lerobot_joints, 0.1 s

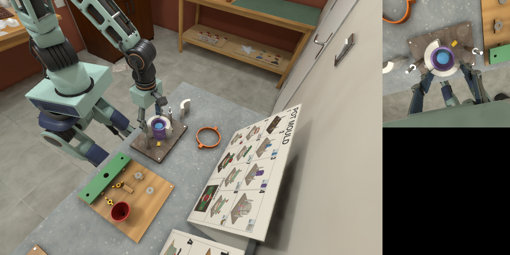R joints 34 15 24 126 -10 41 16, 391 -79 934, -1 -1 -100, -32 -95 1, 78. Torso joints 344. Base. Camera 602 -495 1482, -8 61 -79, 98 20 6
{"j1.pos": 33.8, "j2.pos": 15.2, "j3.pos": 24.3, "j4.pos": 125.9, "j5.pos": -10.5, "j6.pos": 41.1, "j7.pos": 16.2, "grip.pos": 57, "t1.pos": 343.7, "forward.pos": 0.0, "left.pos": 0.0, "turn_left.pos": 0.0}

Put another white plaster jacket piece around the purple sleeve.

{"j1.pos": 33.5, "j2.pos": 15.8, "j3.pos": 24.0, "j4.pos": 126.2, "j5.pos": -11.0, "j6.pos": 40.2, "j7.pos": 16.7, "grip.pos": 52, "t1.pos": 343.7, "forward.pos": 0.0, "left.pos": -0.1, "turn_left.pos": 0.0}
